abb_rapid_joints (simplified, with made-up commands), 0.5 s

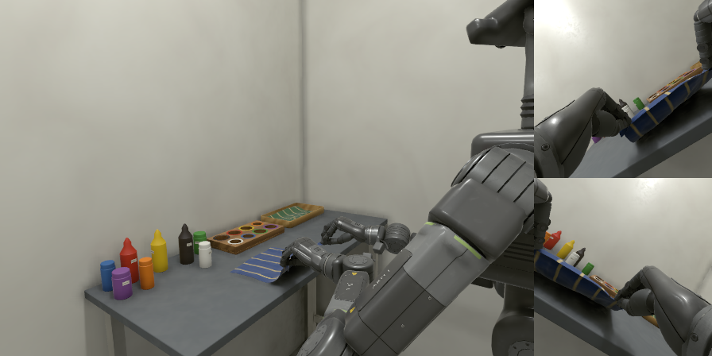R joints 4 12 -20 111 -13 -22 24, 523 -94 75, 76 21 -61, 59 16 79, 0, tips 13 44 124, 22 48 125, 2 50 126, -13 47 122, -28 49 110. L joints 31 35 -68 115 -48 -68 87, 500 101 75, 79 -1 -61, -61 1 -79, 0, tips 13 -47 124, 22 -47 124, 4 -48 126, -13 -47 122, -28 -49 109. Torso joints 322. Base. Camera -66 754 448, 70 -70 -16, -71 -70 -3
T_ROB_R: MoveAbsJ [3.9,11.8,-20.4,111.3,-12.8,-21.9,24.2], v10, fine, tool0;
T_ROB_R: g_MoveTo 0.0;
T_ROB_R: Set_thumb [12.7,43.8,124.0];
T_ROB_R: Set_index [21.9,47.6,124.8];
T_ROB_R: Set_middle [1.5,50.5,126.4];
T_ROB_R: Set_ring [-12.6,46.8,121.8];
T_ROB_R: Set_little [-27.8,49.1,109.7];
T_ROB_L: MoveAbsJ [30.8,35.3,-68.0,115.0,-47.7,-67.5,86.7], v10, fine, tool0;
T_ROB_L: g_MoveTo 0.0;
T_ROB_L: Set_thumb [13.0,-46.5,123.6];
T_ROB_L: Set_index [21.6,-46.7,124.4];
T_ROB_L: Set_middle [4.2,-48.5,126.1];
T_ROB_L: Set_ring [-12.5,-46.7,122.1];
T_ROB_L: Set_little [-27.9,-49.2,109.2];
Set_torso [322.0];
Set_base [0.0,0.0,0.0];

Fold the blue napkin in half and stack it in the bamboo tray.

T_ROB_R: MoveAbsJ [16.9,19.9,-22.4,116.8,0.5,-42.2,23.8], v150, fine, tool0;
T_ROB_R: Set_thumb [19.6,76.2,106.4];
T_ROB_R: Set_index [18.3,29.7,115.8];
T_ROB_R: Set_middle [4.8,38.8,120.4];
T_ROB_R: Set_ring [-12.5,47.5,121.8];
T_ROB_R: Set_little [-27.7,49.5,109.7];
T_ROB_L: MoveAbsJ [40.8,30.9,-63.5,119.0,-27.2,-74.1,71.8], v150, fine, tool0;
T_ROB_L: Set_thumb [19.7,-77.2,106.9];
T_ROB_L: Set_index [18.6,-29.9,116.1];
T_ROB_L: Set_middle [5.0,-37.3,120.0];
T_ROB_L: Set_ring [-12.5,-47.4,122.1];
T_ROB_L: Set_little [-27.7,-49.9,109.2];
Set_base [0.2,-0.2,0.0];
